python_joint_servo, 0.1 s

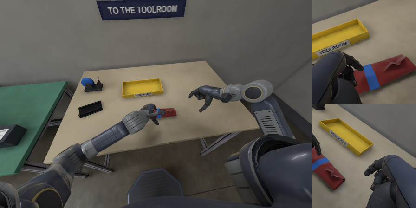R joints 91 58 -70 118 83 -75 3, 411 -267 152, 5 29 -96, 94 32 14, 51, tips 15 2 125, 15 92 126, 7 44 74, -10 40 66, -21 39 60. L joints 25 40 -83 113 11 -78 78, 425 -64 54, 5 -41 -91, -100 4 -7, 54, tips 15 0 125, 15 -95 125, 6 -44 74, -10 -40 66, -21 -39 60. Torso joints 596. Base. Head -9 52. Camera 108 -13 571, 61 -9 -78, -15 -99 0
right.servo_j([1.587, 1.012, -1.220, 2.062, 1.442, -1.314, 0.048])
right.gripper.move(0.051)
right.move_thumb(0.015, 0.002, 0.125)
right.move_index(0.015, 0.092, 0.126)
right.move_middle(0.007, 0.044, 0.074)
right.move_ring(-0.010, 0.040, 0.066)
right.move_little(-0.021, 0.039, 0.060)
left.servo_j([0.435, 0.698, -1.451, 1.970, 0.184, -1.353, 1.355])
left.gripper.move(0.054)
left.move_thumb(0.015, 0.000, 0.125)
left.move_index(0.015, -0.095, 0.125)
left.move_middle(0.006, -0.044, 0.074)
left.move_ring(-0.010, -0.040, 0.066)
left.move_little(-0.021, -0.039, 0.060)
torso.move(0.596)
base.move(0.000, 0.000, 0.000)
head.move(-0.152, 0.899)

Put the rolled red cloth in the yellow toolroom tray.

right.servo_j([1.523, 0.946, -1.290, 2.065, 1.291, -1.255, 0.305])
right.gripper.move(0.055)
right.move_thumb(0.015, -0.001, 0.124)
right.move_index(0.015, 0.094, 0.126)
right.move_middle(0.007, 0.044, 0.075)
left.servo_j([0.490, 0.700, -1.435, 1.959, 0.250, -1.297, 1.321])
left.gripper.move(0.055)
left.move_thumb(0.015, 0.001, 0.125)
left.move_middle(0.006, -0.043, 0.074)
torso.move(0.597)
head.move(-0.151, 0.899)
